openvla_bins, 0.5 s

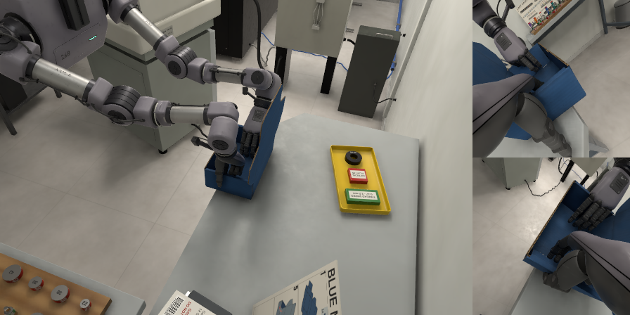R -44 76 1129, -18 90 41, 37 -32 87, 31, tips 16 35 123, 24 81 126, 5 83 125, -12 43 56, -28 40 51. L 51 -51 1290, -1 73 69, 40 -62 67, 96, tips 15 12 123, 26 -106 124, 5 -106 125, -16 -106 122, -40 -102 103. Base. Camera 1695, 1 -70 -71

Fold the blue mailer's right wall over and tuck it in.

128 129 130 111 124 133 50 126 118 134 129 132 128 128 132 129 128 128 128 128 128 128 128 128 128 128 128 128 255 128 128 128 128 128 128 128 128 128 128 128 128 128 128 128 128 128 128
